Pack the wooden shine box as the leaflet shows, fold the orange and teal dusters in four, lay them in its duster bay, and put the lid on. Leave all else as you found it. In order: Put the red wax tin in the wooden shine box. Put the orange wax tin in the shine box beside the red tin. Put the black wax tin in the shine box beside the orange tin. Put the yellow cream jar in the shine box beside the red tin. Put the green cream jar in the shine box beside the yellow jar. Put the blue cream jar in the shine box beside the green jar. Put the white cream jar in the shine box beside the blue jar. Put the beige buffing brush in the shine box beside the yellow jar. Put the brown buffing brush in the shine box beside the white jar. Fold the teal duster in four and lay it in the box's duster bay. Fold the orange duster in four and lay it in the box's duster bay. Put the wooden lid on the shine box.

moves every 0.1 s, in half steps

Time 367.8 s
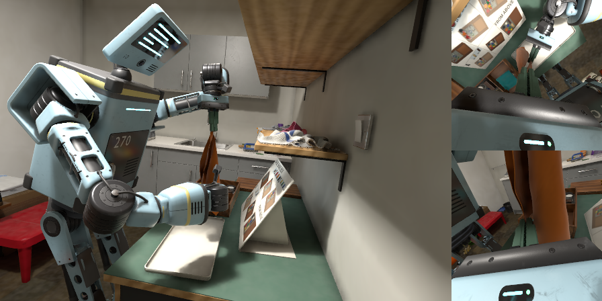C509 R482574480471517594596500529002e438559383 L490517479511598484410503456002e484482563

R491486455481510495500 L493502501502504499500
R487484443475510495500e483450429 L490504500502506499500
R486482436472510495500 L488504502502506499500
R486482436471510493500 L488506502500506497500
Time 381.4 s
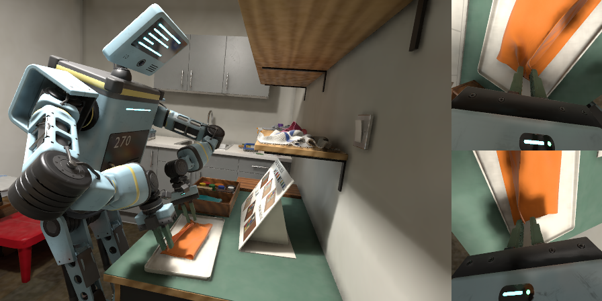C509 R463609426539592498591461489015e425539355 L476608479537592488408536485015e487531551

R494498502502500499507 L496498501500500500507
R493498501 L496498501
R493500501500500500500 L497496500
R496500501e505496503
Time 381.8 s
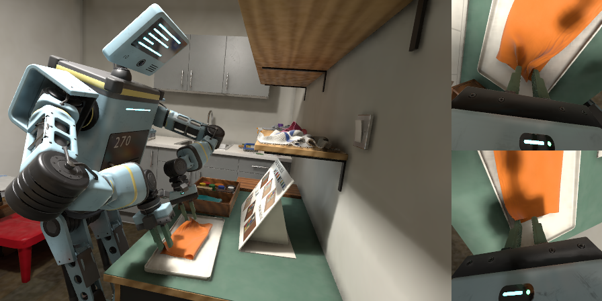C509 R462609427539592498591461489022e424539355 L475608479537592488408536485022e487531551

L497498500
L498500501
hold
hold
R492490499 L494490505500496503500
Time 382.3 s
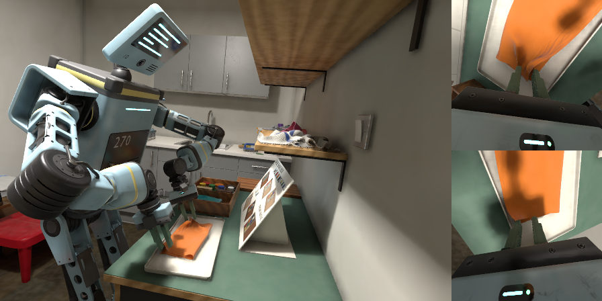C509 R462609427539592498591461489022e425538355 L475608479537592488408536485022e487531551

R485476497503500503503 L486478509499490506500
R482460494505498503500 L482464512496484508500
R481452490507498505500 L483458514496480511503
R490458490513496510500 L490464510497474513500
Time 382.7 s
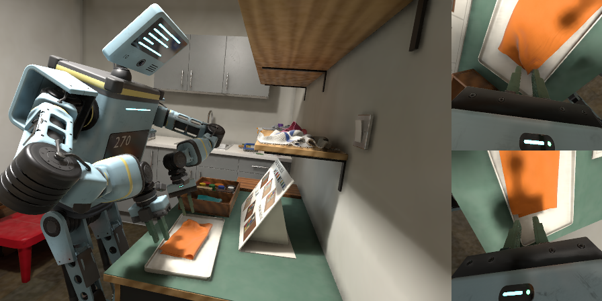C509 R458601425537593502592463488025e421534351 L472601482533594490408530475023e487529554

R499468493521494513500 L498476507497470513505e502492509
R506474492527494517500 L504482505497468513500
R509474492530494517504 L508484504496468511500
R512470490530494517500 L510486502496466511500
